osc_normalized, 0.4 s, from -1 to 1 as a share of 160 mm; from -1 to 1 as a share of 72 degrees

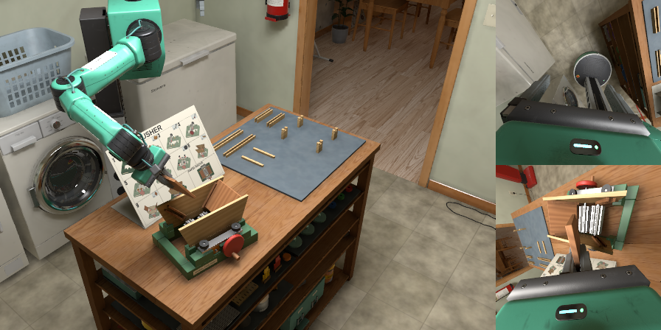R 92 -855 269, 53 17 -83, -64 -55 -53, 8. L 352 278 429, -1 0 -100, 0 -100 0, 110. Base. Camera 69 -2018 1138, 18 80 -58, 98 -22 0

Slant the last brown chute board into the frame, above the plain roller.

[-0.347, -0.399, 0.043, 0.085, -0.020, -0.103, 0.99, -0.001, -0.003, 0.001, 0.000, 0.000, 0.000, -1.00, 0.000, 0.000, 0.000]
